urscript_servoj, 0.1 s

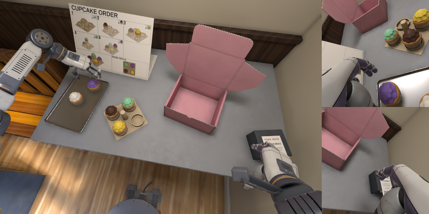R joints 71 50 -49 120 58 -99 55, 528 -211 237, 0 0 -100, 100 0 0, 96, tips 15 -12 123, 23 106 124, 6 106 125, -10 40 66, -21 39 60. L joints 70 60 -61 48 111 -83 -77, 589 515 103, 0 0 -100, -50 87 0, 82, tips 15 2 125, 24 -95 126, 7 -95 125, -10 -40 66, -22 -39 59. Torso joints 693. Base. Camera 354 -12 710, 39 22 -89, 49 -87 0
servoj([1.2379, 0.8723, -0.8623, 2.0971, 1.0144, -1.7363, 0.9575]) # right
rq_move(0) # right
set_thumb([0.015, -0.012, 0.123]) # right
set_index([0.023, 0.106, 0.124]) # right
set_middle([0.006, 0.106, 0.125]) # right
set_ring([-0.010, 0.040, 0.066]) # right
set_little([-0.021, 0.039, 0.060]) # right
servoj([1.2282, 1.0517, -1.0633, 0.8380, 1.9326, -1.4480, -1.3394]) # left
rq_move(38) # left
set_thumb([0.015, 0.002, 0.125]) # left
set_index([0.024, -0.095, 0.126]) # left
set_middle([0.007, -0.095, 0.125]) # left
set_ring([-0.010, -0.040, 0.066]) # left
set_little([-0.022, -0.039, 0.059]) # left
set_torso([0.693])
set_base([0.000, 0.000, 0.0000])

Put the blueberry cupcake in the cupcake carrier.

servoj([1.2383, 0.8715, -0.8625, 2.0961, 1.0143, -1.7364, 0.9572]) # right
servoj([1.2136, 1.0441, -1.0619, 0.8250, 1.9323, -1.4368, -1.3536]) # left
rq_move(54) # left
set_thumb([0.015, -0.002, 0.125]) # left
set_index([0.024, -0.090, 0.125]) # left
set_middle([0.007, -0.090, 0.125]) # left
set_little([-0.021, -0.039, 0.059]) # left
set_base([0.000, 0.000, -0.0001])
